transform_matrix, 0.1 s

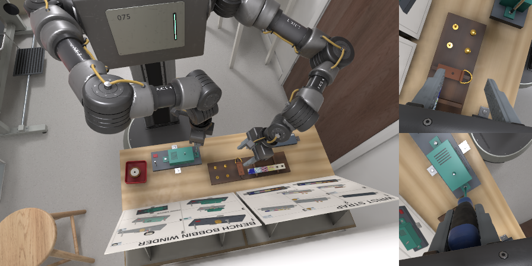R 390 100 168, 0 0 -100, -92 40 0, 29. L 461 266 93, 2 -42 -91, -100 -3 0, 60. Base. Camera 753 -26 1002, -41 15 -90, 24 97 5
right matrix: -0.401 -0.916 0.003 0.390 -0.916 0.401 -0.004 0.100 0.002 -0.005 -1.000 0.168; gripper: 0.029
left matrix: 0.022 -1.000 0.016 0.461 -0.907 -0.027 -0.421 0.266 0.421 -0.005 -0.907 0.093; gripper: 0.060
base: 0.000 0.000 0.000

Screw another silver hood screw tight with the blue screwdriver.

right matrix: -0.408 -0.913 -0.003 0.390 -0.913 0.408 0.001 0.100 0.000 0.003 -1.000 0.165; gripper: 0.001
left matrix: 0.022 -1.000 0.015 0.461 -0.907 -0.027 -0.421 0.266 0.421 -0.005 -0.907 0.093
